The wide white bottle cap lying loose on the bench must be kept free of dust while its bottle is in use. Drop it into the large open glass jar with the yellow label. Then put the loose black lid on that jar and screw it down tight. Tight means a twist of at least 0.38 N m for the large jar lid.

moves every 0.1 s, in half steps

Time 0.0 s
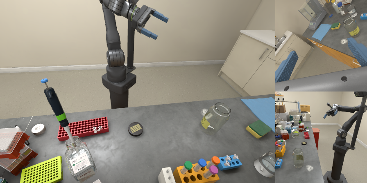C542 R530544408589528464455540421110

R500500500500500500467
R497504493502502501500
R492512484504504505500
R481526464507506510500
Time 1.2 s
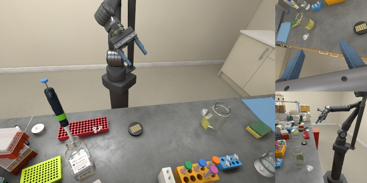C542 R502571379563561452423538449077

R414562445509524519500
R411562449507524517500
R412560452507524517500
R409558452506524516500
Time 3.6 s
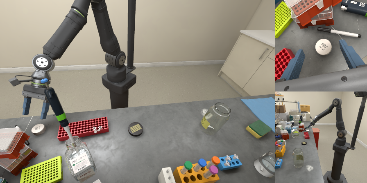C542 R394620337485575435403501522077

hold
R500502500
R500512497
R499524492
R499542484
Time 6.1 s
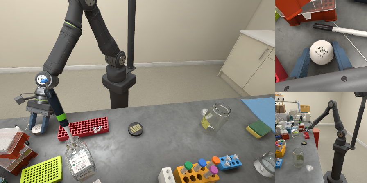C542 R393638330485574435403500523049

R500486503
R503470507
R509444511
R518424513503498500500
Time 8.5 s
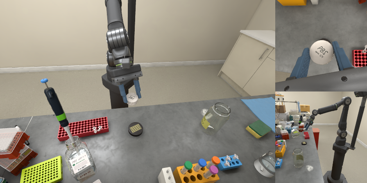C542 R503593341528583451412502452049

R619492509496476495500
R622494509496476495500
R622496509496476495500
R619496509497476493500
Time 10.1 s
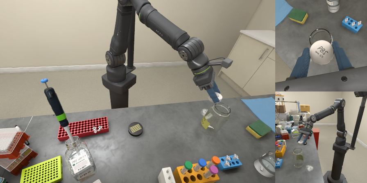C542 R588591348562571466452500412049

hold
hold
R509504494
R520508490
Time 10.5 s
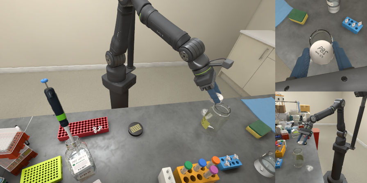C542 R590592347562571466452500412049

R536514484
R546518481
R546526481
R535528486
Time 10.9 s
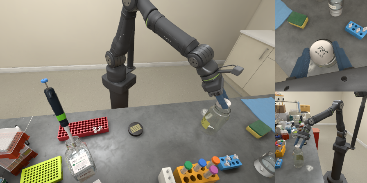C542 R598596344562571466452500412049

R519528491
R507522497500498500528
R500512500
hold
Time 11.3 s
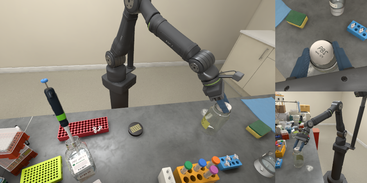C542 R600600343562571467453500412051

hold
hold
hold
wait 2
R497488500500500500524
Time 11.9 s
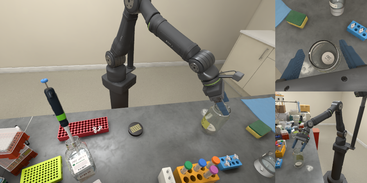C542 R600600343562571467453500412077

R492474501
R474458501498496506500
R453454501494488515500
R422472498490476525500
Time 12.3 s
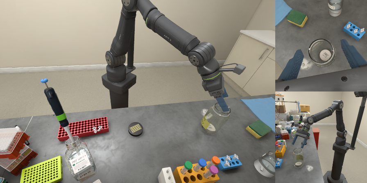C542 R595592343560573468457496410094

R400498495487466532500
R390518492486462537500
R390526492488462538500
R388530491492460536500
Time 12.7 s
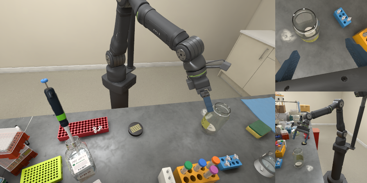C542 R572594342548584474485479403101

R390534492494458535500
R390538492494458535500
R393542492496458534500
R393546492498458530500
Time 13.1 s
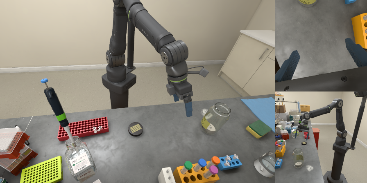C542 R549602341532593483521476405101

R397548493499458529500
R399552494502458528500
R401556493503458527500
R400562492504458525500
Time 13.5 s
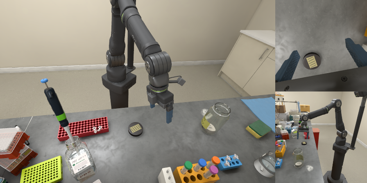C542 R527613339517598491553483417101

R406562494505460523500
R411562493506462522500
R429554496506470519500
R446542496505478513500
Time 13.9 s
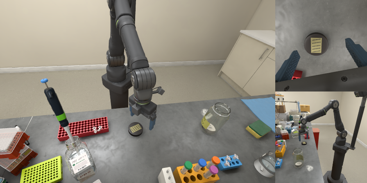C542 R509625338504600499575496434101

R468524499503486507500
R484512498
R496504499500498503500
hold
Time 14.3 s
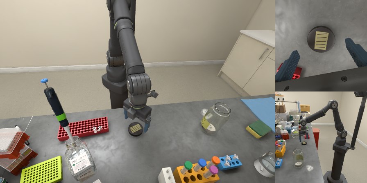C542 R504629338500600500579500439101

hold
R502512501
R502526501
R502542501
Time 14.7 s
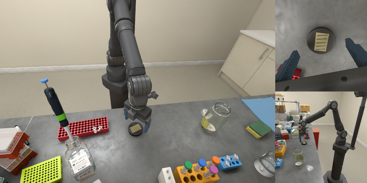C542 R505631338500600500579500439101

R502552501
R500548500
R500534500
R500516500
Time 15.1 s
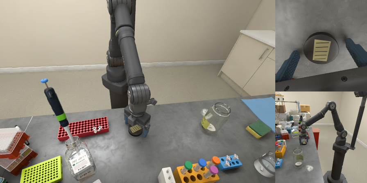C542 R505640338500600500579500439101

hold
hold
R500500500500500500460
R500500500500500500460
R500500500500500500460
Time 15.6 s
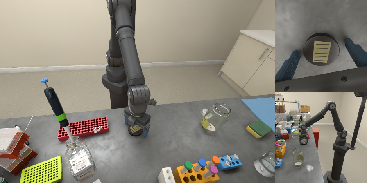C542 R505641338500600500579500439089

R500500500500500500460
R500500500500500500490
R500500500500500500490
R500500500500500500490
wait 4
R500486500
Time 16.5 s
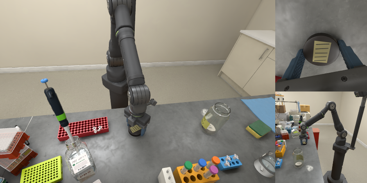C542 R505641338500600500579500439073

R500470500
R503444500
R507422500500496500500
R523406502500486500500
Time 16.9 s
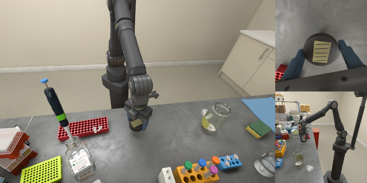C542 R506627338500600500581500441073

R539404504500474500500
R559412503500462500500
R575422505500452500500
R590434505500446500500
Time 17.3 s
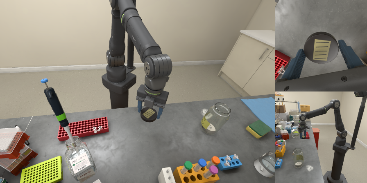C542 R520609339500600499594500467074

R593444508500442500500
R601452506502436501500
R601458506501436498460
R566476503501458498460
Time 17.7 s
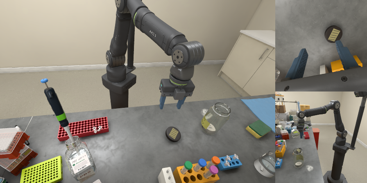C542 R540599340500600500599500511063

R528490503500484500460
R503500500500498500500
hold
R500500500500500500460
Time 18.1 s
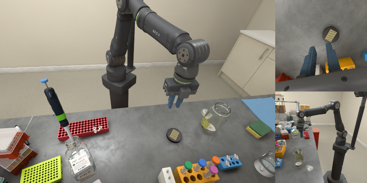C542 R542599340500600500599500514012

hold
hold
R502510497500500500540
R507522493500500500540
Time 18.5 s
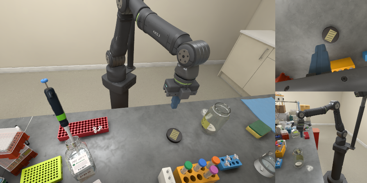C542 R542600340500600500599500515000

R514544488500500500540
R518560481500498500540
R525578476500498500540
R526586474500498500540
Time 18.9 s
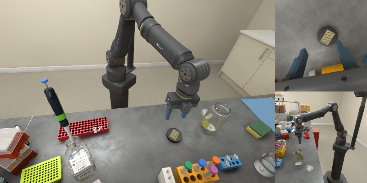C542 R546614336499600500599500516073

R525582476500500500539
R522572479498500499500
R516550484
R510530490
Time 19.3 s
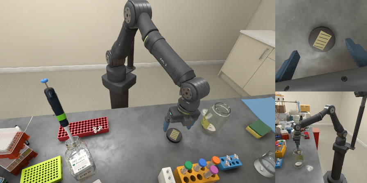C542 R550628332500600500599500516101

hold
R501504498
hold
hold
R500510500
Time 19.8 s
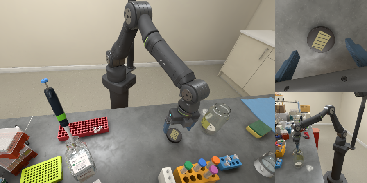C542 R551629331500600500599500516101

R500526500
R500544500
R500552500
R500548500
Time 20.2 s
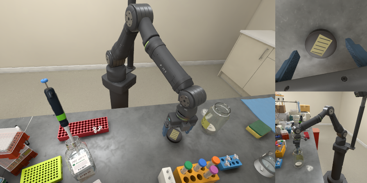C542 R551637331500600500599500516101

R500532500500498500500
R500516500
hold
hold
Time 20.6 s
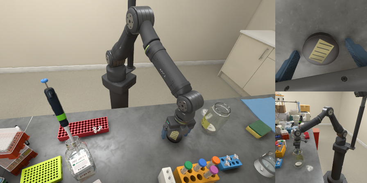C542 R551641331500600500599500517101

R500500500500500500460
R500500500500500500460
R500500500500500500460
hold
R500500500500500500460
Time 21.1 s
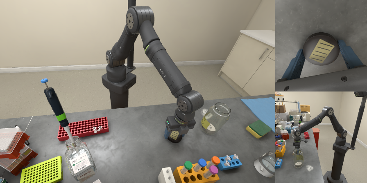C542 R551641331500600500599500517073

R500500500500500500490
R500500500500500500490
R500500500500500500490
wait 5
R500488500
R500472500
R500446500
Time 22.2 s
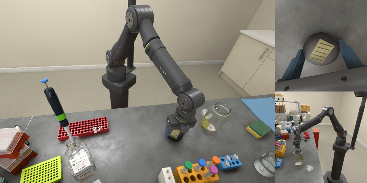C542 R551637331500600500599500517073

R502424501
R510404503500494500500
R521398505500486500500
R535404510502472501500
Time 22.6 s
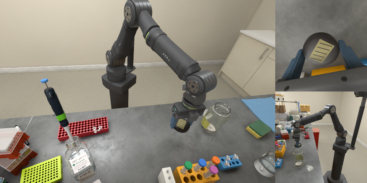C542 R554617332500600499597500523073

R551410514502462501500
R566416518500452500500
R573424518501446498500
R582438519501440498500
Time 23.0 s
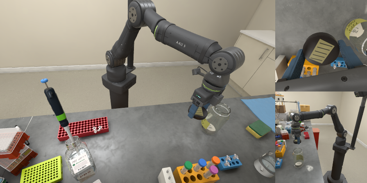C542 R566601335500600500585500553073

R590452522500434500500
R599468527500428500500
R602484526500426500500
R594498523500432500500
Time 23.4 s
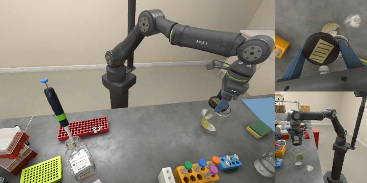C542 R588593341500600500543500590073

R585506522500438500500
R563510515500454500500
R537506510500472500500
R515502503501488498500
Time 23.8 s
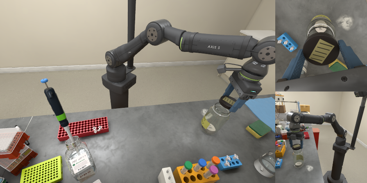C542 R600595344500600500514500599073

R506502502
hold
hold
R494510501
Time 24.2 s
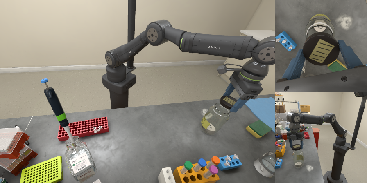C542 R600595344500600501514499599073

R489522502
R487534501
R490540500
R494536501
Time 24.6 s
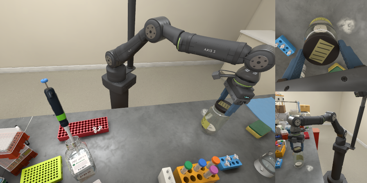C542 R598603344500600501514499599073

R497526500
R500514500
R500508500
R500508500500500500500
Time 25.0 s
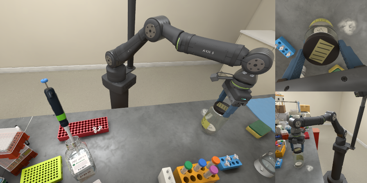C542 R598604344500600500514500599073

hold
hold
R500508500500514500500
R500510500500534500500
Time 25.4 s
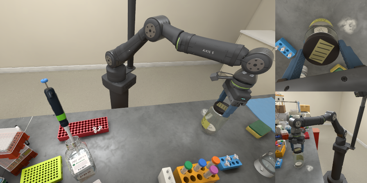C542 R598604344500600500521500598073

R500510500500558500500
R500510500500578500500
R500510500500594500500
R500512500500604500500
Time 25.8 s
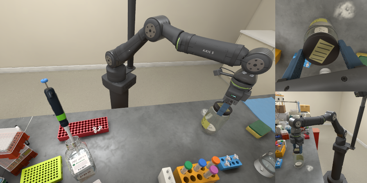C542 R598604344500600500572500570073

R500512500500608500500
R500512500500612500500
R500514500500610500500
R500516500500610500500
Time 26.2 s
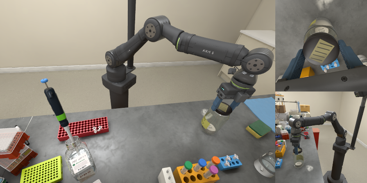C542 R598605344500600500600500498073

R500518500500612500500
R500520500500612500500
R501522498500608500500
R501522498500604500500
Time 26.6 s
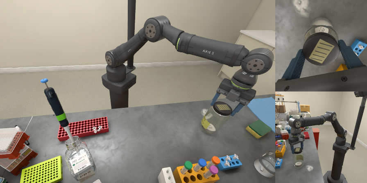C542 R598605344500600500568500427073

R500524500500590500500
R500524500500580500500
R501524498500568500500
R501524498500558500500
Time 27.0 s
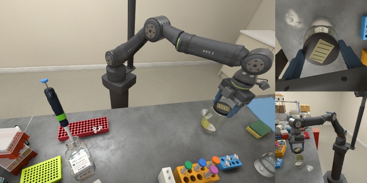C542 R598605344500600500521500402073

R500524500500548500500
R500524500500540500500
R501524498500532500500
R501524498500522500500
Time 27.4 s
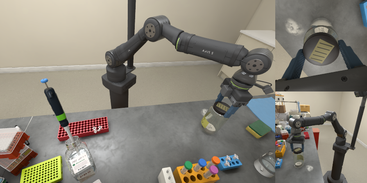C542 R598605344500600500496500400073

R501524498500514500500
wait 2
R501512498
R500504500499500502526
R500502500
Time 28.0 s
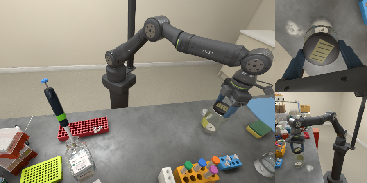C542 R598605344500600500493500400073

hold
hold
R500498500
hold
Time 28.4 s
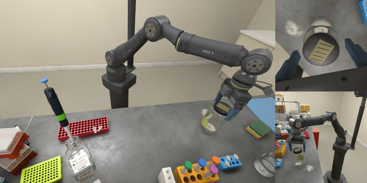C542 R598605344500600500493500400099

R500498500
R500490500
R500476500
R496454502
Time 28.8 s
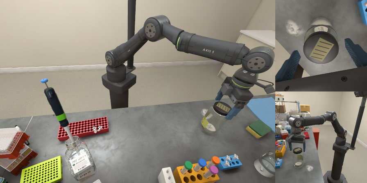C542 R598603344500600499493499400099

R491434509
R479432519
R471442526
R473458525
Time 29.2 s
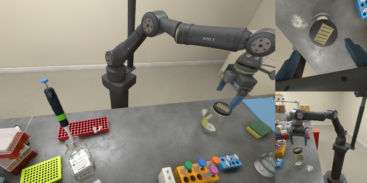C542 R594589348500600499493499400099

R480476518
hold
R498498503
hold
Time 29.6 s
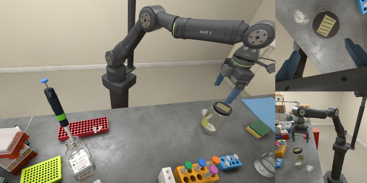C542 R591586350500600499493499400099

hold
hold
hold
hold
